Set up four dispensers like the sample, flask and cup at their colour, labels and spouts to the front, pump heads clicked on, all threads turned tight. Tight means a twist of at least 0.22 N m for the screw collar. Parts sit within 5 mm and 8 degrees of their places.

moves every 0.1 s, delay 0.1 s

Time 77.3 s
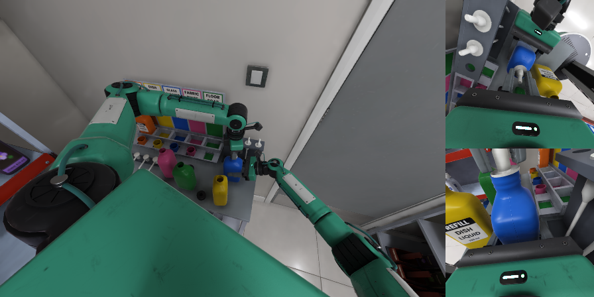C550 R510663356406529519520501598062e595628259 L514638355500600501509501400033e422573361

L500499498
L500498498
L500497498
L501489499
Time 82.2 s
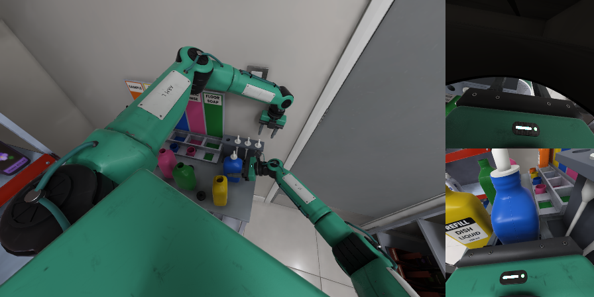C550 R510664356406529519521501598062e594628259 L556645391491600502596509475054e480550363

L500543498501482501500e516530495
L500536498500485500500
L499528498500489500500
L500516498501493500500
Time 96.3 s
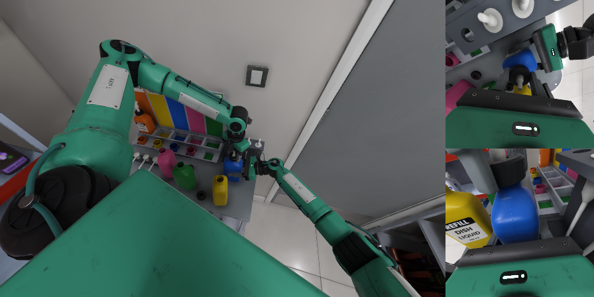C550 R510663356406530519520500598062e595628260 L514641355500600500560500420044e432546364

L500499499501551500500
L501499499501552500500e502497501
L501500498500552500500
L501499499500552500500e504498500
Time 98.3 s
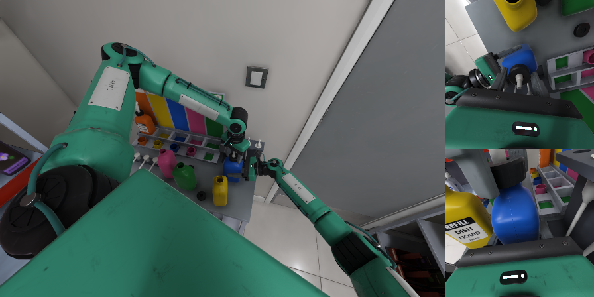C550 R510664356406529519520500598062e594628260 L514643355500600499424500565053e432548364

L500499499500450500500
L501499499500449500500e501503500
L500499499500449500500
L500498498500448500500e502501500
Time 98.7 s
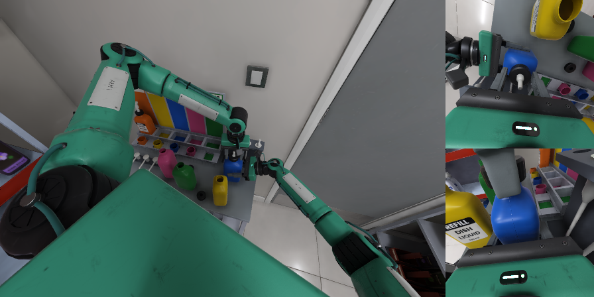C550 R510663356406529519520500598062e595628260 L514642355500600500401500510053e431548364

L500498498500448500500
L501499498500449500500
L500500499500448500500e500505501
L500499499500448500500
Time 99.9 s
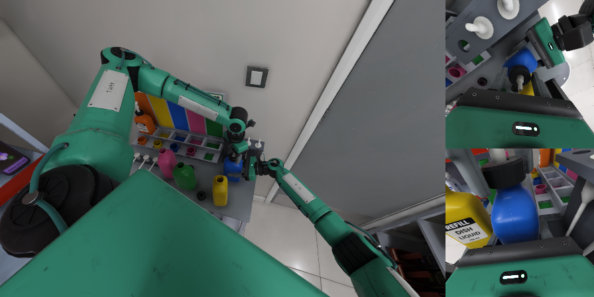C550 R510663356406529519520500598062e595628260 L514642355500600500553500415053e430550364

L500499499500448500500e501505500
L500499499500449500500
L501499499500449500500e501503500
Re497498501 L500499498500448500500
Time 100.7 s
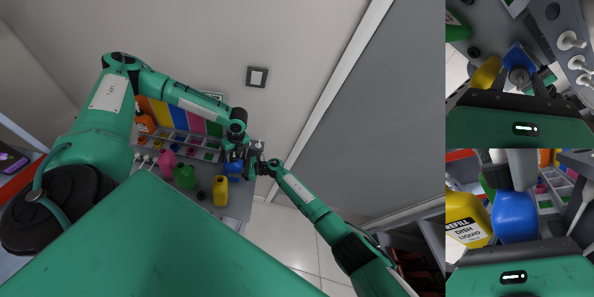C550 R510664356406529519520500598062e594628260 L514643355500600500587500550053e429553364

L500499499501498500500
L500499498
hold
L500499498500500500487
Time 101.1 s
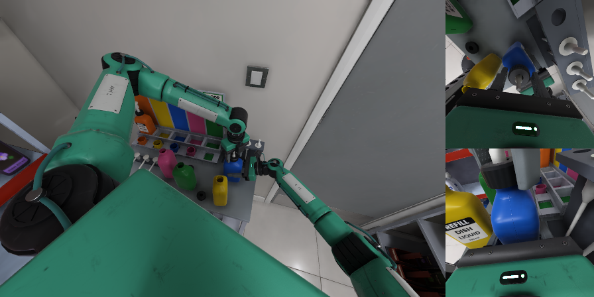C550 R510664356406529519520500598062e594628260 L514643355500600500584500554053e429553364

hold
hold
hold
L501499499500504500495
L501499499500521500500
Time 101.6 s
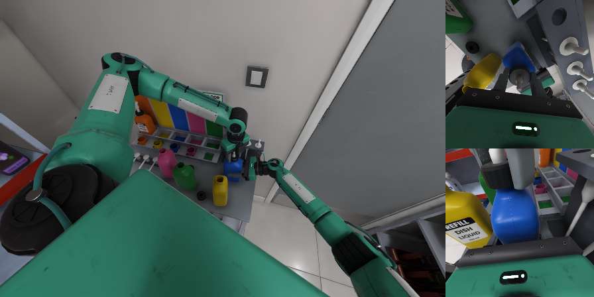C550 R510664356406529519520500598062e594628260 L514643355500600500584500554044e429553364

L501499499500539500500
L500499499500549500500e502498500
Re499499502 L500499499500552500500
L501499499501552500500
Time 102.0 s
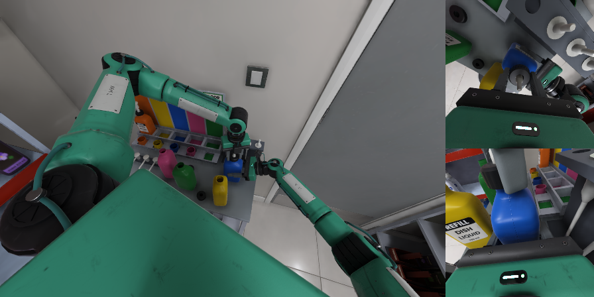C550 R510663356406529519520500598062e595628260 L514642355500600500599500510044e429553364

L501499499501552500500
L500500499500551500500e503497500
Re498500501 L500499499500551500500
L501499499501552500500
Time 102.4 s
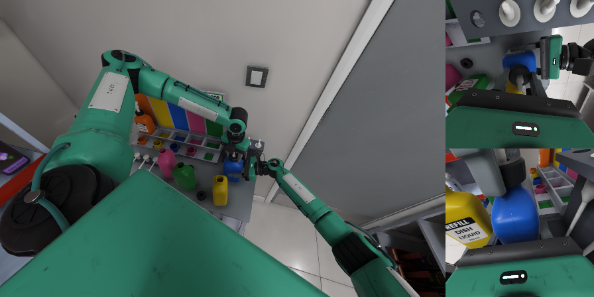C550 R510663356406529519520500598062e595628260 L514642355500600500580500440044e430551364

L501499499501552500500
L500500499500552500500
L500499499500552499500
L500499499501552499500e502498500
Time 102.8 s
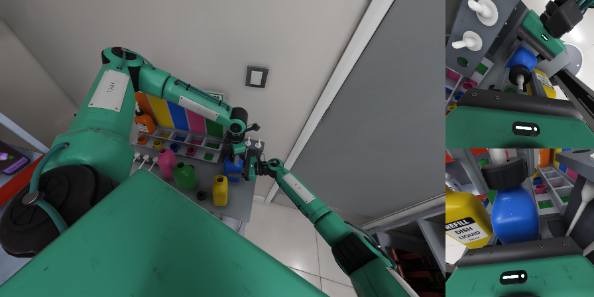C550 R510664356406529519520500598062e594628260 L514643355500600500527500404044e430550364

L501499498501552499500
L501499499501552500500
L501499499501551500500e504498500
Re499500502 L500499499501551500500
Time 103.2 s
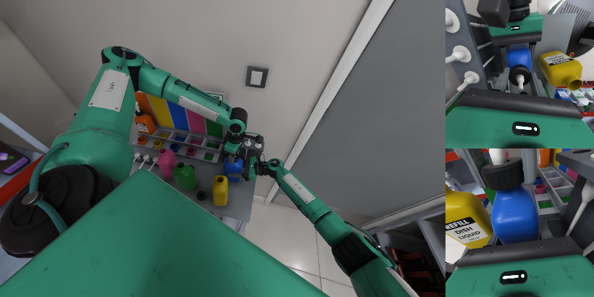C550 R510664356406529519520500598062e594628260 L514643355500600499446499416044e431550364

L500499499501552499500
L501499499501552499500
L500500499501552499500
L501499499501552499500e503498500
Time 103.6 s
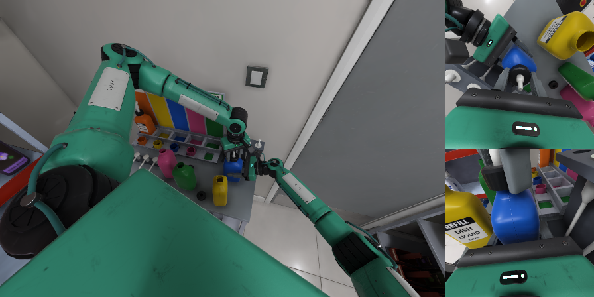C550 R510664356406530519520500598062e595628260 L514643355500600499406499465044e431548364

L501499499500552499500
L501499499500551499500
L501499499500548499510e502498500
L500499499500531499509
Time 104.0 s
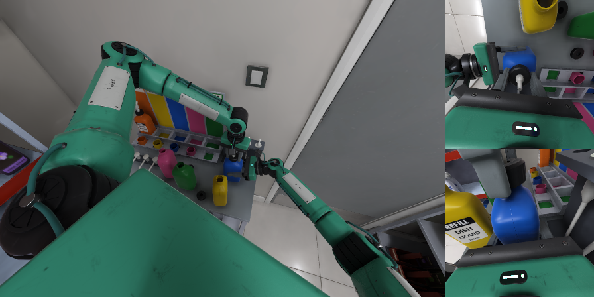C550 R510663356406530519520500598062e595628260 L514643355499600499411500546044e432547364

hold
L500499498500502500500
L500499498500497500500
L501499498500479500500
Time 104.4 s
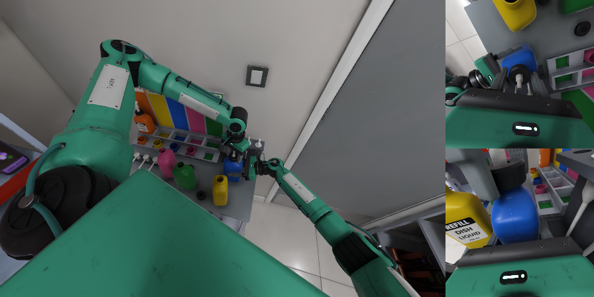C550 R510663356406529519520500598062e595628260 L514642355500600499427500568053e432546364

L500499499501460500500
L500499499501450500500e499502501
L500499498500449500500
L501499498500448500500
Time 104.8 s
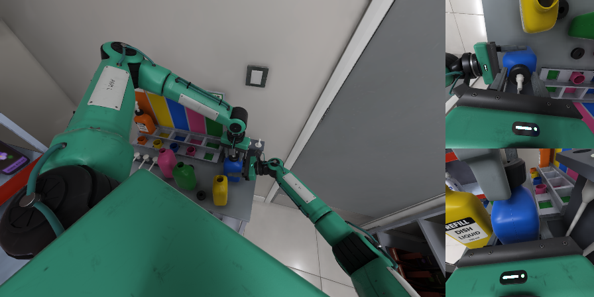C550 R510664356406529519520500598062e595628260 L514643355500600500404500528053e431547364

L500500498500448500500e500504500
L500499499500448500500
L500498499500448500500e500501500
L500498499500449500500
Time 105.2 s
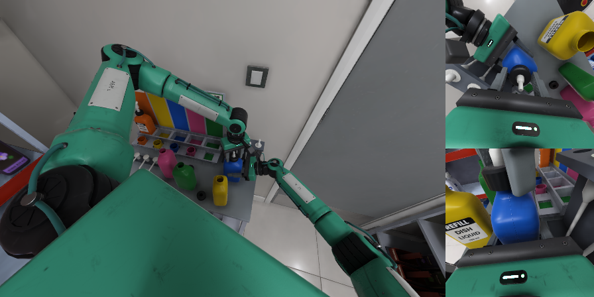C550 R510663356406529519520500598062e595628260 L514643355500600500410500456053e431549364

L500499498500449500500
L500500498500448500500e502503500
Re498499501 L500499499500448500500
L501498499500449500500
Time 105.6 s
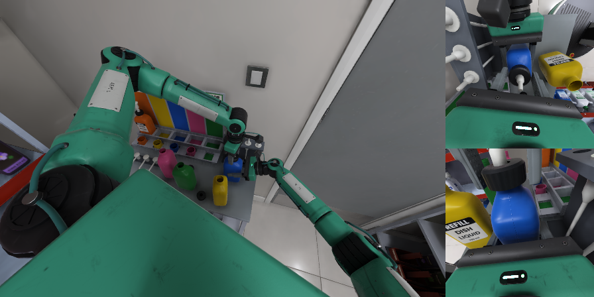C550 R510663356406529519520500598062e595628260 L514643355500600500464500407053e431549364

L501499499500449500500
L500500498500449500500
L500498499500448500500
L500499499500448500500e502504500
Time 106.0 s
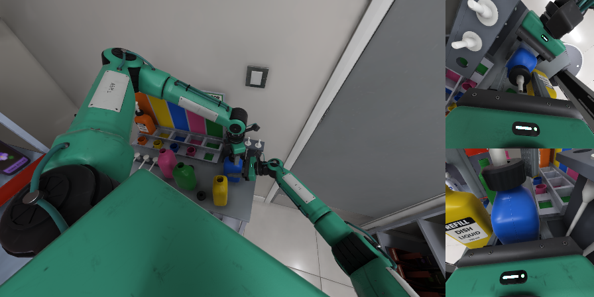C550 R510664356406529519520500598062e594628260 L514643355500600500536500407053e430551364

L500499499500448500500
L501499498500449500500e501503500
Re497498501 L500499498500449500500
L500499499500448500500
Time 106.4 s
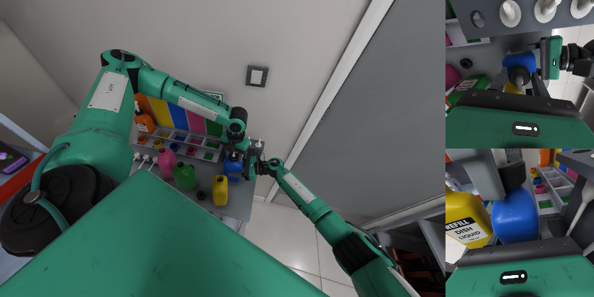C550 R510663356406529519520500598062e595628260 L514642355500600500585500448053e429552364

L500498499500448500500
L500500498500448500500
L501499498500452500500e502505500
Re499499501 L501499498500469500500
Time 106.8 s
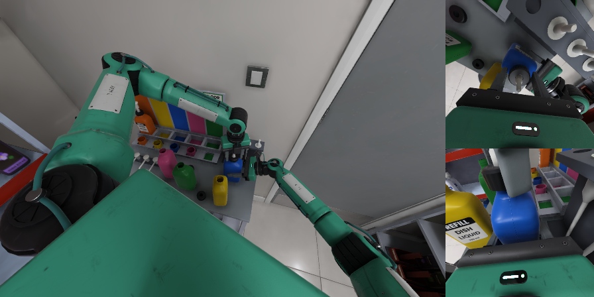C550 R510664356406529519520500598062e594628260 L514643355500600500596500528053e429554364

hold
L500498499
L499500498500500500500
L500499499
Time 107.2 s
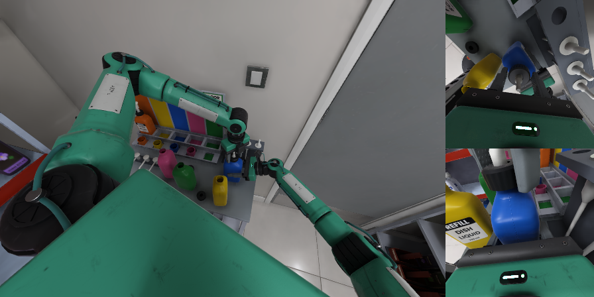C550 R510664356406529519520500598062e594628260 L514643355500600500585500553053e429553364

L501499499500500500485
hold
hold
hold
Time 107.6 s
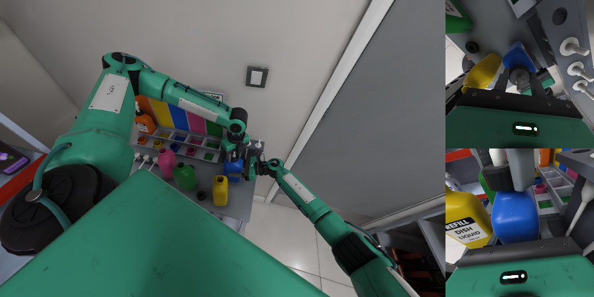C550 R510664356406529519520500598062e595628260 L514643355500600499584500554044e429553364

L500499499501504500494
L500499499501522500500
L500499499501541500500
L500499499500551500500
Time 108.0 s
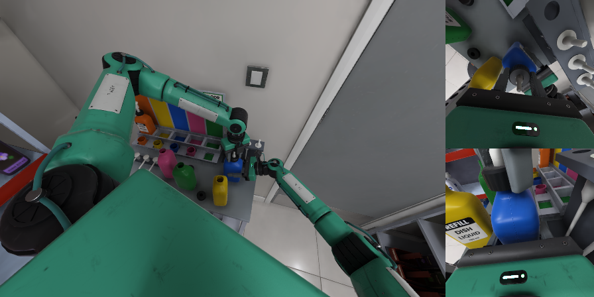C550 R510664356406529519520500598062e594628260 L514643355500600500594500535044e429553364

L501499499500553500500e503496501
L501499499501554500500
L501499499501554500500
L500500498500554500500e502499500
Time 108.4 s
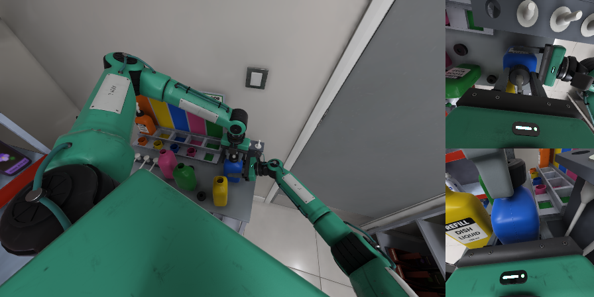C550 R510665356406529519520500598062e594628260 L514644355500600500592500461044e430553364

L500499499500553500500
L500499499500553499500e501496500
L501499499501554499500
L500499499501554500500
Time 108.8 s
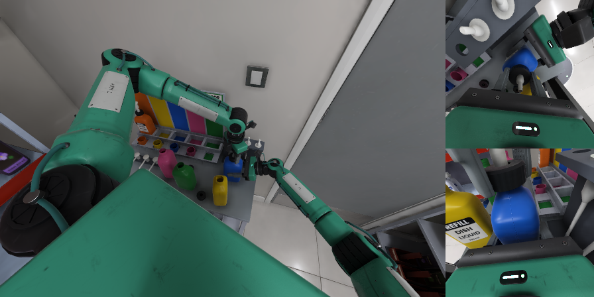C550 R510664356406530519520500598062e595628260 L514643355500600499539499408044e430552364

L500500498501554500500e503498500
L501499499501553500500
L501499499501552500500
L501499499501545500500e502497501
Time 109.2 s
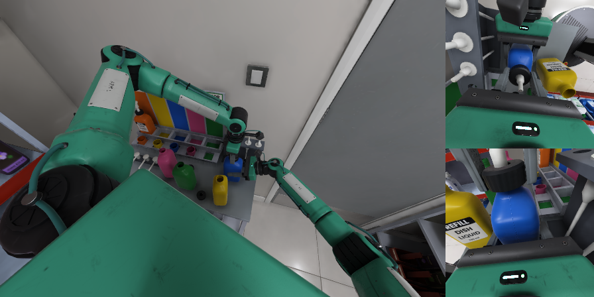C550 R510663356406529519520500598062e595628260 L514642355500600500464499407044e431549364

L500499499501537499500
L500499499501533499500
L500499499500532499500
L501498499501532500500e503498500
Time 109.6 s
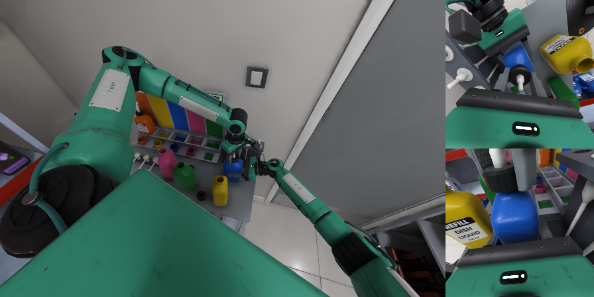C550 R510664356406530519520500598062e595628260 L514644355500600499425499434044e431550364

L501499499501532499500
L501499499501532499500
L501498499500532499500e503497500
L500499498500533500500
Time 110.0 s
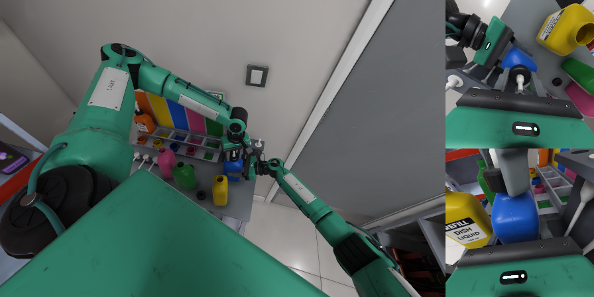C550 R510663356407530520521500598062e595628259 L514642355500600500404500473044e431548364

L501499499501532500500
L501499499501521499500
L501499499500509499500
hold
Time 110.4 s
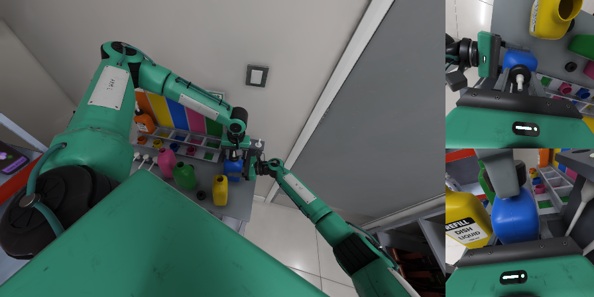C550 R510663356406529520521500598062e595628259 L514642355500600500401500513043e432547364

L500499498
hold
hold
hold
L501499499500508500500
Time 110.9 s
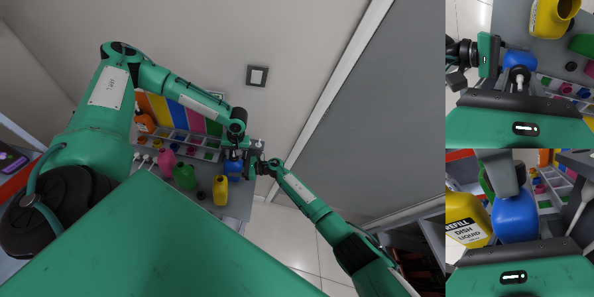C550 R510663356406529520521500598062e595628259 L514642355500600500401500513043e431547364

L501499499500513500500
L501499498500512500500
hold
hold
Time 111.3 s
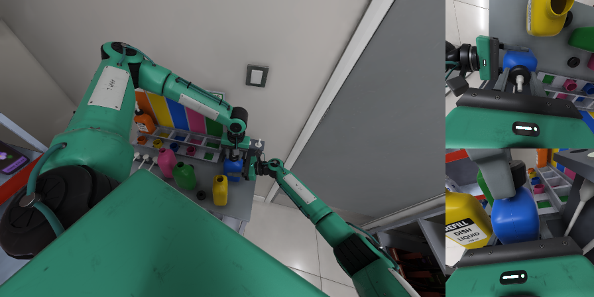C550 R510663356407529521522501597062e595628259 L514642355500600499402500522044e432547364

hold
hold
R499498497501498500538
hold
R500499498
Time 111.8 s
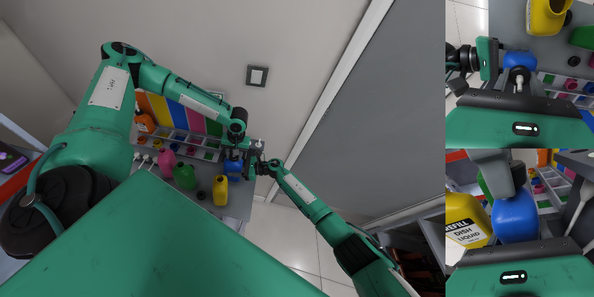C550 R510663356407529521522501598072e595628259 L514642355500600500403500525043e432547364

R501499499
R501499499500499500500
hold
L499494498500499500500
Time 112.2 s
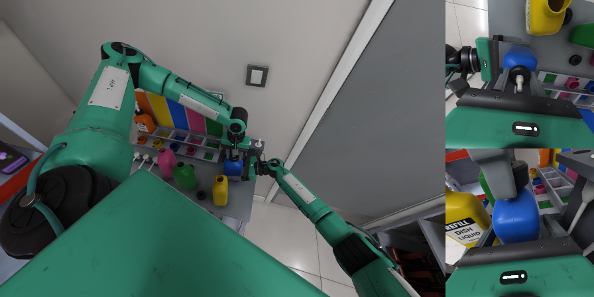C550 R510663356406529519520500598100e595628259 L514642355500600500403500526043e432547364

L499485499500496500500e497492499
L494479500500491500500e491489497
L486479501500486500500
L476482501500482500500
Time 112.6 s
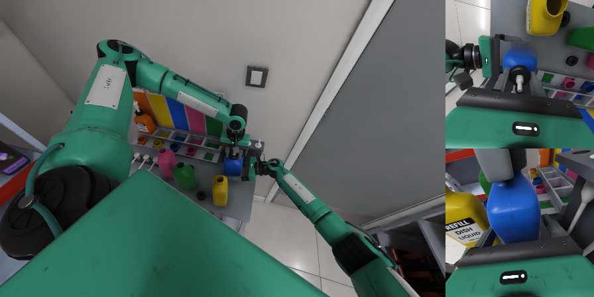C550 R510664356406529519520500598100e594628259 L513639355500600500402500520043e429545363

L471485502500480500500
L471488503500480500500
L474490503500481501500
L478491503501482501500
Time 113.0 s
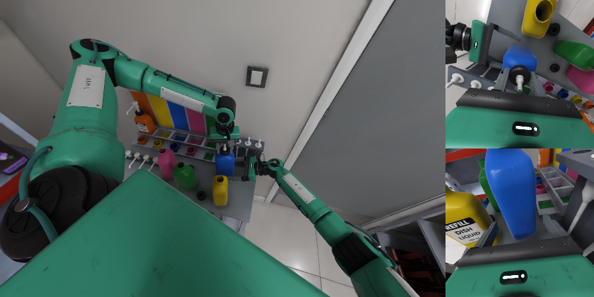C550 R510664356406529519520500598100e595628259 L504633356501600499400500496043e416544359

L481492503501481500500e479499490
L481491505500480500500e480499490
L480490507500480500500e479500489
L480490510500480500500
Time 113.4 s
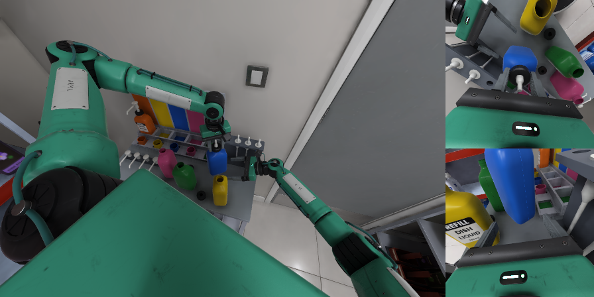C550 R510663356406529519520500598100e595628259 L495630358501600500405501469043e406544354

L479490511500480500500
L478488513500480501500
L477487515500480501500
L477487517500481500500
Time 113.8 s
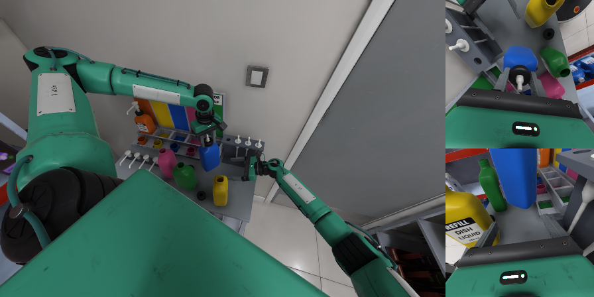C550 R510664356406529519520500598100e595628259 L485626363500600500420500440043e397546349

L476487519500481500500
L475486520501480500500
L475484523501480500500
L474484525500480500500e487502489
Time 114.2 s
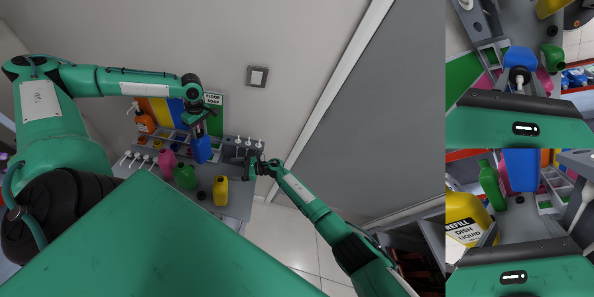C550 R510663356406529519520500598100e595628259 L475621372500600500440500420043e388548343

L472483527500480501500e490501491
L472483528500480501500e490500491
L472483529501480500500
L474483528501480500500
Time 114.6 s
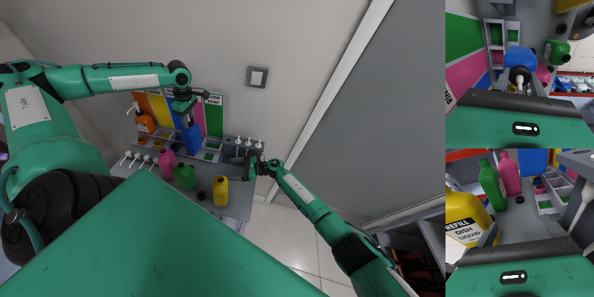C550 R510664356406529519520500598100e595628259 L465615381500600500462500407043e383550338

L477485525501481500500
L479486523500481501500
L480486522500480501500
L481486522500480500500
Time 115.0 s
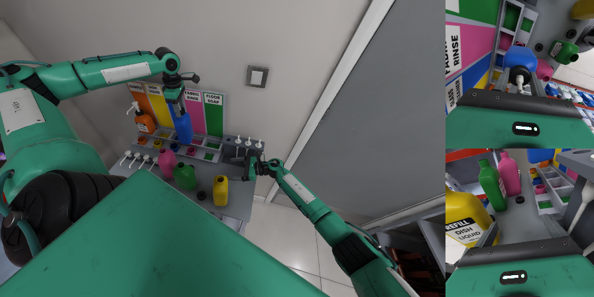C550 R510664356406529519520500598100e595628259 L454609393501600500490500401043e381550336

L480487522501480500500
L479486522501480500500
L479486522501480500500e504492503
L481488520500480500500e505491504
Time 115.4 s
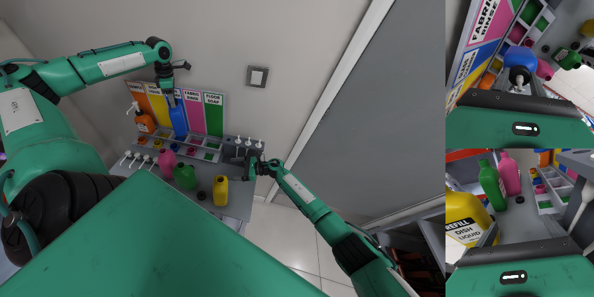C550 R510664356406529519520500598100e595628259 L444603404500600500523500403043e381550336

L484490518500480501500e505495504
L486496515500480501500e505497504
L488501513501480500500
L490506510501481500500
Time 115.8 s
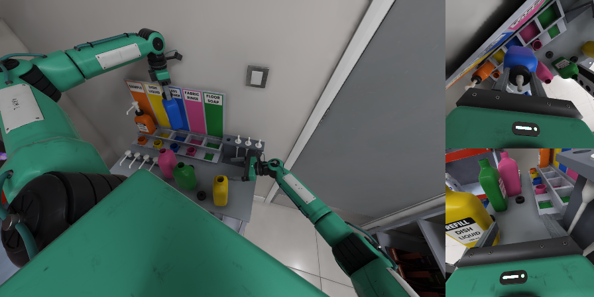C550 R510664356406529519520500598100e595628259 L437601412500600499550500413043e382548337

L491512507500481500500
L493518506500480500500
L495523505500480500500
L497528503501480500500
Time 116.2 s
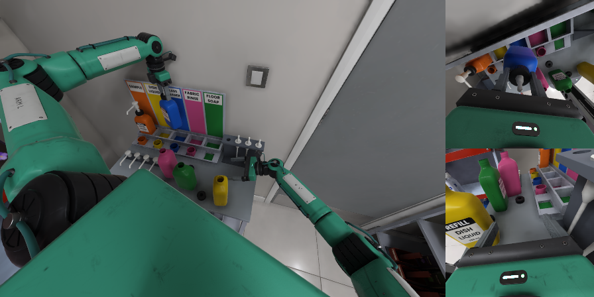C550 R510663356406529519520500598100e595628259 L433606417500600500572500431043e383548338

L499532500501480500500
L499533498500481500500
L500531498500482500500
L500526498500484500500
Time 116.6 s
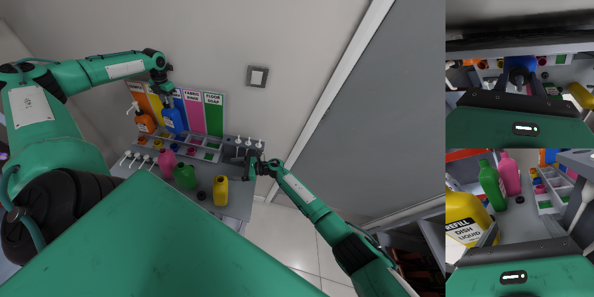C550 R510663356406529519520500598100e595628259 L432617418500600500587500451043e384550339

L500519498500487500500
L500511498500492500500
L501505498501496500500
hold
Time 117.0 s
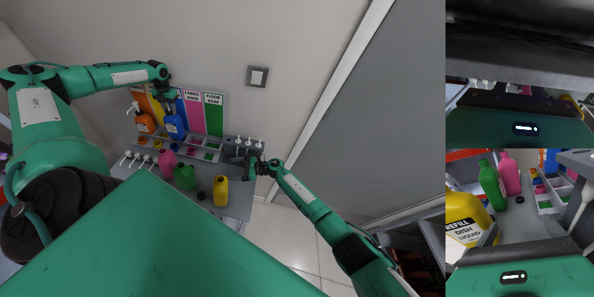C550 R510663356406529519520500598100e595628259 L432628418500600500596500472043e385552340

hold
hold
L500498499
hold
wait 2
